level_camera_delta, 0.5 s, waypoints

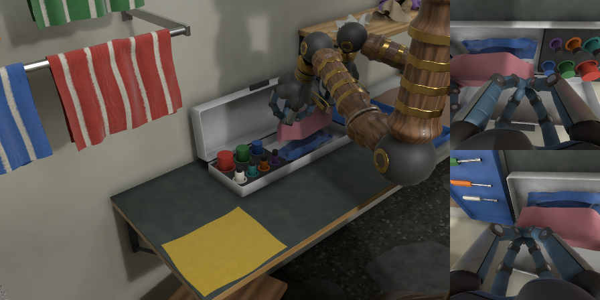R 311 606 1300, -7 87 48, -98 -14 11, 7, tips 0 -15 177, 8 -4 178, -2 11 180, -12 -3 180. L 161 608 1188, -21 90 39, -18 36 -92, 5, tips 0 13 175, 11 2 173, -2 -12 173, -11 -2 174. Base. Camera 1541, -2 52 86, 100 5 0

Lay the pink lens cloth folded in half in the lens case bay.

R461527552502500502493t500516490i472504479m501467477r532503477 L461528552502500502495t500488492i484498490m502516490r519502487 B500500500
